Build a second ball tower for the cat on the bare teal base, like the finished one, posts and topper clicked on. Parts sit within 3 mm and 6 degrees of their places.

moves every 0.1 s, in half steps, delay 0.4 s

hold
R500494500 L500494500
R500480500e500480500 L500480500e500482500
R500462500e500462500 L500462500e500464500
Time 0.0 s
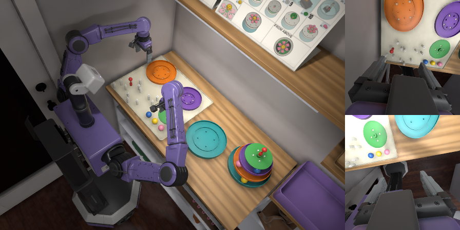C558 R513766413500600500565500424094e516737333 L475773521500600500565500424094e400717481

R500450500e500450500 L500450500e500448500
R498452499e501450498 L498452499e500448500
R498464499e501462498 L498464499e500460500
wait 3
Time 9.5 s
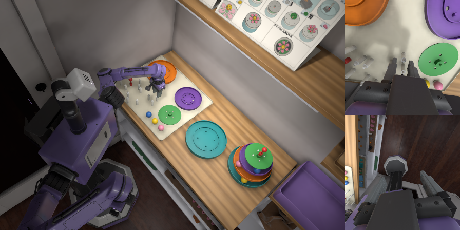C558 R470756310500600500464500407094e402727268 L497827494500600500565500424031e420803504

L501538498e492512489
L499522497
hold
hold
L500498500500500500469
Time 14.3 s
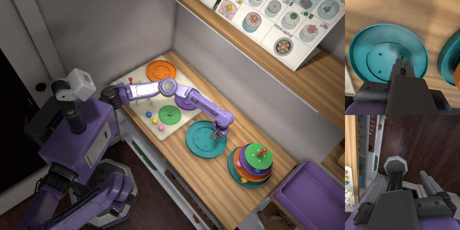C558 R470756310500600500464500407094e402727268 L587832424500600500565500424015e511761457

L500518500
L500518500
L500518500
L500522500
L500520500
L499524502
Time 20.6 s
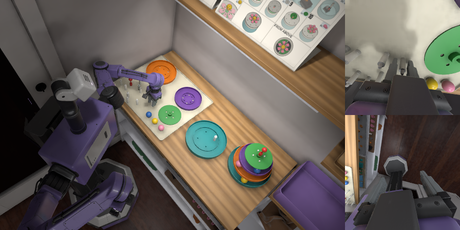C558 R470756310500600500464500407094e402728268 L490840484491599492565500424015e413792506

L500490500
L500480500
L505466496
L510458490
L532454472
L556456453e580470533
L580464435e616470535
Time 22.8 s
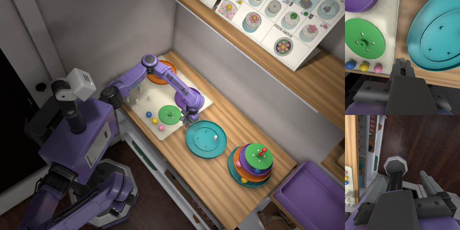C558 R470756310500600500464500407094e402727268 L546823435489599493565501424015e490764495

L576514437
L562516450
L544518465
L530520480
L517524491
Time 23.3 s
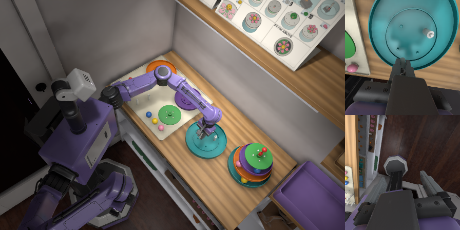C558 R470756310500600500464500407094e402728268 L566825418489599492565501424015e506763473

L508524498
L503520502
L501512503
hold
hold
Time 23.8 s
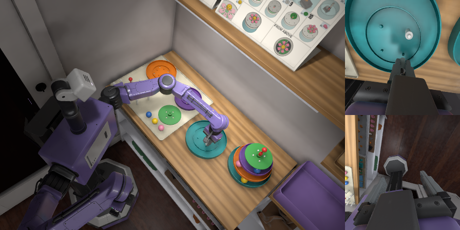C558 R470756310500600500464500407094e402728268 L573829412490599492565501424015e509764464

hold
L499508502
L499516502
L499520502
L500518500
L500518500
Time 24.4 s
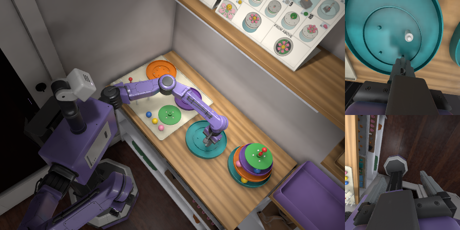C558 R470756310500600500464500407094e402728268 L573832412490599492565500424015e510765464

L500518500e500512500
L500520500e500516500
L500520500
L499524502
L499530502
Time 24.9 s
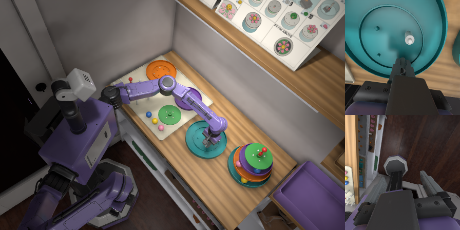C558 R470756309500600500464500407094e402728268 L573836413491599492565500424015e510766464

hold
L499530502
hold
hold
hold
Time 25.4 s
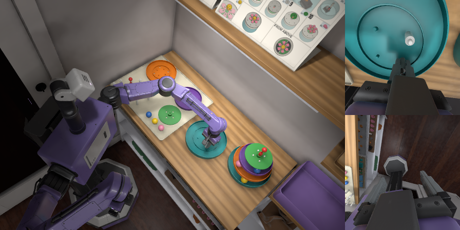C558 R469756309500600500464500407094e402728268 L573837412491599492565499424015e510768464

L499514502
L499502502502500501513
L499500502
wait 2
L498492499
L500478500
L502460501
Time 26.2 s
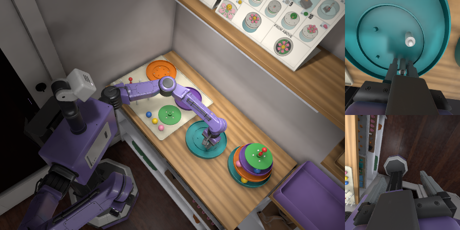C558 R471756310500600500464500407094e402728269 L573837413491599493565500424028e510768464

L499444502
L493436505e491478516
L475436520
L458442538499500502503
L435450560
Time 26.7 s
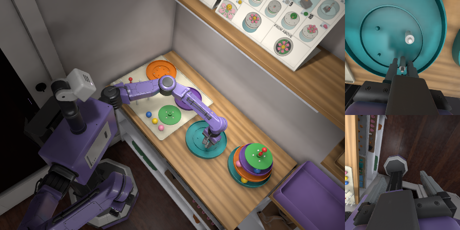C558 R470756310500600500464500407094e402728269 L573834413491599493565500424028e510766464

L418462578
L406472587e428506613
L402480590
L400486589
L400492589
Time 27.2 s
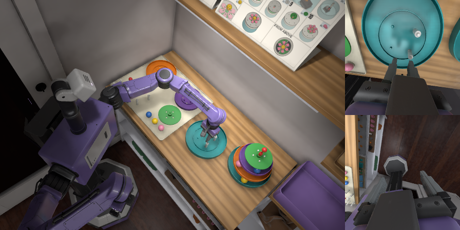C558 R470756309500600500464500407094e402728269 L567820418491599492565500424031e505761474

L400496589
L401500591
L401502592
L401504592
L400506589
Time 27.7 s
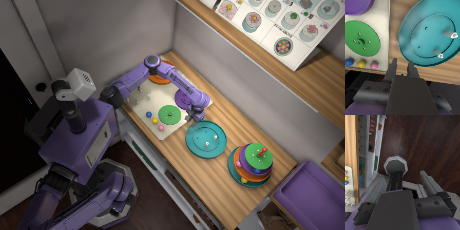C558 R470756310500600500464500407094e402727268 L546816437491599492565499424031e487763497

L400508589
L400510589e369548521
L401512592
L401514592
L402516590
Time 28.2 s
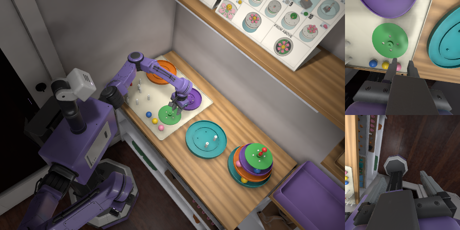C558 R470756310500600500464500407094e402727268 L524816457491599491565499424031e463775511

L404520586
L409522582
L420522574e388502467
L431522562e408496467
L448522549
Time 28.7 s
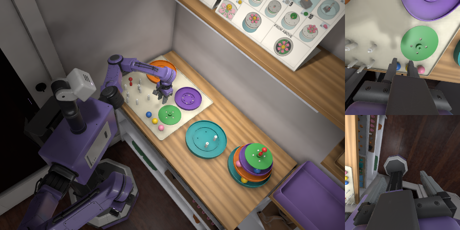C558 R470756310500600500464500407094e402727268 L501819479491599491565499424031e427787512

L500500500500500500500
hold
hold
hold
hold
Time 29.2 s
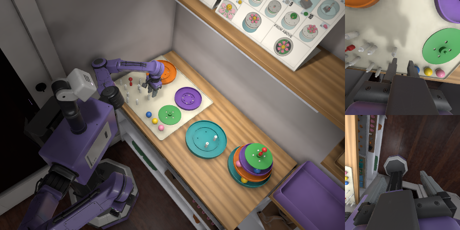C558 R471756309500600500464500407094e402727268 L489822489491599492565499424031e414788507

hold
B500500496
B501500487
B503500474
R499500497 B504500461
L502498496 B505500449
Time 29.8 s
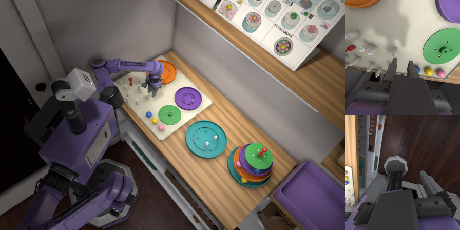C558 R470756310500600500464500407094e402727268 L489822490491599492565499424031e413788507

L502498496 B506500440
B507500432
R498500499 L501500498 B507500425
B508499420
B508499419
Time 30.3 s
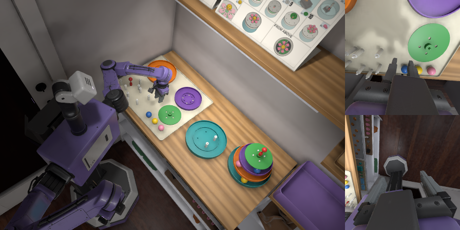C558 R461756301500600500453500412094e391727269 L502822477490599493555499417031e426788505

B508499420
B507499422
B507499426
B507499432
B506500441
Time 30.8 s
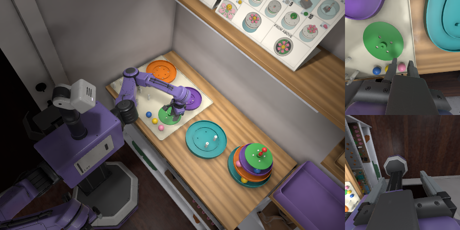C558 R438756286500600500431500428094e362728274 L525822445488599496530499405031e459787493

B505500451
B504500463
B502500475
R502498502 L501500504 B501500489
L499500504 B505500503
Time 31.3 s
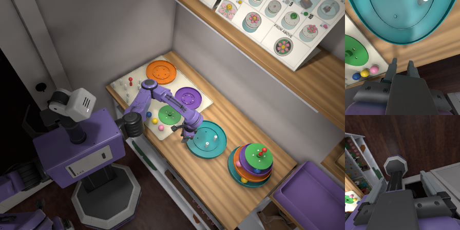C558 R415756279500600500415500447094e337728286 L538822412488599499506500400031e487787473

B515500518
R504502497 B528501534
R508504490 L505502495 B541502549
L505502495 B551503561
R509502495 B559503568
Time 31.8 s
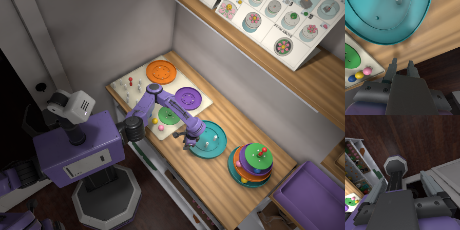C558 R410756278500600500413500451094e331727291 L540822404488599499501499400031e494787466

L502502502 B563504574
B566505577
B565505577
B561504570
B555503562
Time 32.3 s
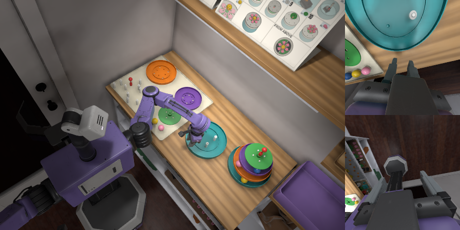C558 R445756259500600500424500435094e360727260 L547822409488599497520499402031e489788461

B546503553
B535502541
B522501526
B510501510
R489498501 L496498499 B502501507
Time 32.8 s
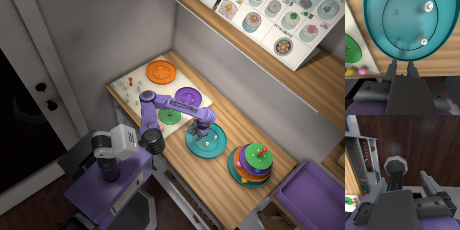C558 R494756247500600500443500418094e413727226 L555822417489599494545500410031e485788454

B499501513
B499501525
R504500501 L501500503 B500501537
B501501546
R504500502 B501501554
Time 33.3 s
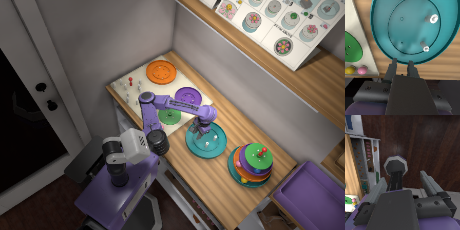C558 R507756247500600500449500414094e432727218 L556822421490599493551499414031e485788451

L497500501 B500501561
B499501568
R499500502 B499501574
L499500502 B500501579
B500501582
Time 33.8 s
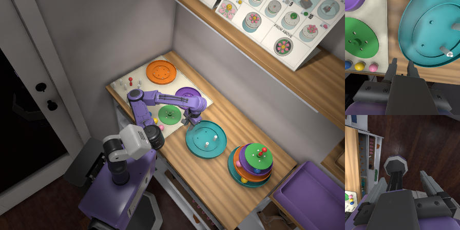C558 R521756256500600500462500407094e448727216 L543822435491599492563499423031e470787454

B500501584
B499501585
B499501586
B499501584
B500501581
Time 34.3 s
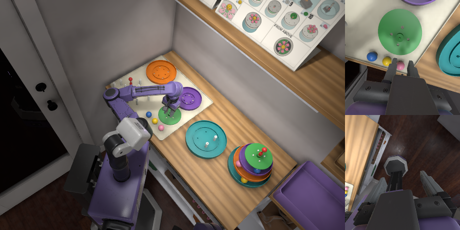C558 R540756277500600500489500401094e481727219 L512822456493599490582499443031e438787454

B500501576
B499501571
B499501564
B499501558
L500500500 B499501549
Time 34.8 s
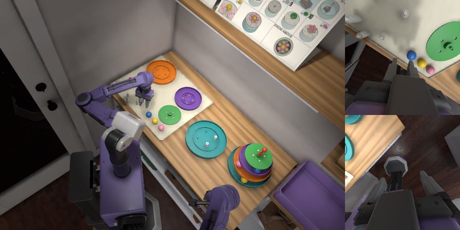C558 R555756308500600500522500402094e521727236 L472822469497599488596499472031e399787441

B499501540
R501500497 L502500499 B499501530
B500501520
L502500499 B500501509
L504500499
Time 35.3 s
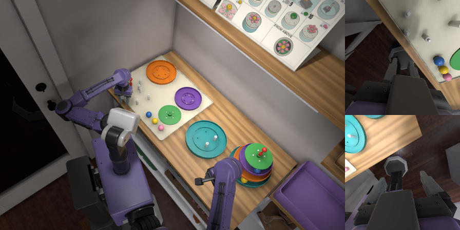C558 R559756329500600500540500408094e539727251 L446822470500599488600499491031e380788429

R501500498
hold
hold
hold
hold
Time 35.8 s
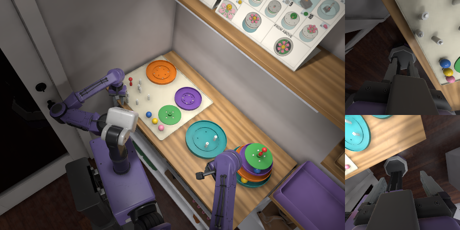C558 R560756332500600500544500410094e543727254 L442822469500599488600499495031e377787426

L512498507500502500500 B500500500
L529496515502506500500
L551496530502518500500
L566494541504530499500
L573494545505540497500e547504581
L573494543507542496500e550506574
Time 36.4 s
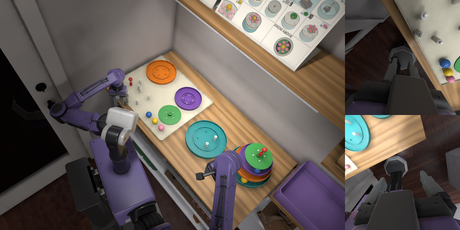C558 R560756332500600500543500410094e542727254 L442822469500599488600499495031e377787427

L568496540507542496500e552510565
L566498539507542496500
L564498539507542496500
L566500539507544496500
L566502541507544496500
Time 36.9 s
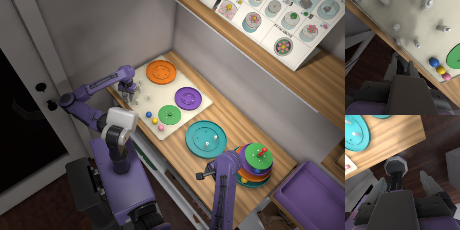C558 R560756332500600500543500410094e542727254 L455821477499600490596499473031e385787442

L568504540507542496500
L566508541507538496500
L563512538508534498500
L552518532506526499500
L539524523503518497500
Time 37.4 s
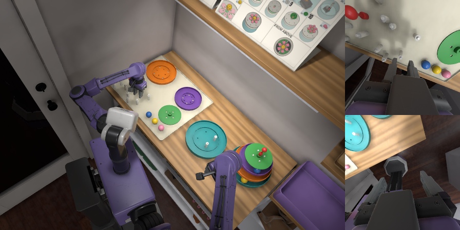C558 R560756332500600500543500410094e543727254 L470821486499600496582499443031e396786455

L522528513501510498500
L510528506
L502520501
hold
hold
